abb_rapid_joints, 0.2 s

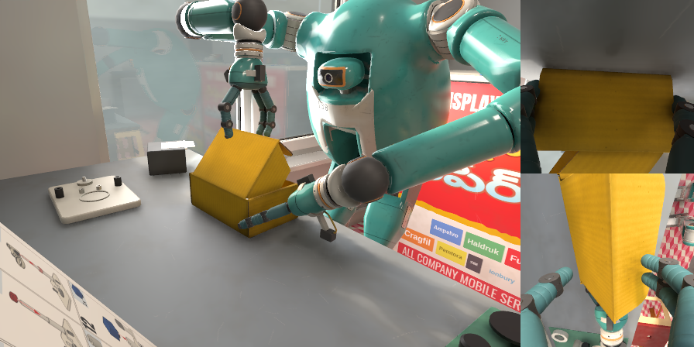R joints 105 44 -74 107 -93 83 87, 456 -11 187, 12 8 -99, -99 3 -12, 78, tips 0 -48 145, 12 45 146, -12 48 147. L joints 64 61 -71 91 -41 38 0, 472 89 33, 1 -85 -53, 100 1 1, 126, tips 0 78 143, 12 -77 144, -12 -81 142. Torso joints 437. Base. Camera 941 559 344, -64 -70 -32, -74 68 0
T_ROB_R: MoveAbsJ [105.2,44.0,-74.3,106.9,-93.3,83.0,87.4], vmax, fine, tool0;
T_ROB_R: g_MoveTo 77.7;
T_ROB_R: Set_thumb [0.0,-48.3,145.5];
T_ROB_R: Set_index [11.5,45.4,146.2];
T_ROB_R: Set_middle [-11.5,47.7,146.8];
T_ROB_L: MoveAbsJ [64.3,61.2,-70.7,91.0,-40.9,38.1,0.5], vmax, fine, tool0;
T_ROB_L: g_MoveTo 126.1;
T_ROB_L: Set_thumb [0.0,78.2,143.4];
T_ROB_L: Set_index [11.5,-76.9,144.4];
T_ROB_L: Set_middle [-11.5,-80.9,142.2];
Set_torso [437.4];
Set_base [0.0,0.0,0.0];

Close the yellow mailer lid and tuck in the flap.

T_ROB_R: MoveAbsJ [105.0,44.1,-74.6,107.7,-94.2,82.7,88.0], vmax, fine, tool0;
T_ROB_R: g_MoveTo 73.8;
T_ROB_R: Set_index [11.5,42.8,146.2];
T_ROB_R: Set_middle [-11.5,46.5,146.9];
T_ROB_L: MoveAbsJ [64.3,61.2,-70.7,91.1,-41.0,37.9,0.4], vmax, fine, tool0;
T_ROB_L: g_MoveTo 124.5;
T_ROB_L: Set_thumb [0.0,63.7,148.6];
T_ROB_L: Set_index [11.5,-62.9,149.3];
T_ROB_L: Set_middle [-11.5,-71.8,146.2];
